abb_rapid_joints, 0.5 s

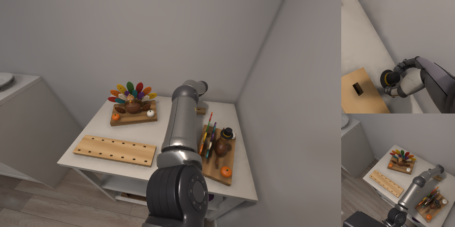R joints 138 78 -79 44 72 -35 -59, 76 -791 875, 0 0 -100, 30 -95 0, 47, tips 12 10 105, 20 69 106, 5 69 105, -8 33 56. Torso joints 780. Base. Head -78 45. Camera 67 -83 1455, 15 -69 -71, -98 -21 0
MoveAbsJ [138.1,78.0,-78.9,44.2,71.9,-34.9,-59.2], vmax, fine, tool0;
g_MoveTo 46.5;
Set_thumb [12.4,9.6,104.7];
Set_index [20.0,68.5,105.7];
Set_middle [5.0,68.9,105.3];
Set_ring [-8.3,33.5,55.6];
Set_torso [779.6];
Set_base [0.0,0.0,0.0];
Set_head [-77.8,45.0];

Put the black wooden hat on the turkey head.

MoveAbsJ [138.1,78.0,-79.0,44.2,72.0,-34.9,-59.2], vmax, fine, tool0;
g_MoveTo 30.4;
Set_thumb [12.5,18.4,104.8];
Set_index [20.0,59.0,105.8];
Set_middle [4.9,60.3,105.4];
Set_ring [-8.3,33.5,55.7];
Set_base [-0.1,-0.1,0.0];
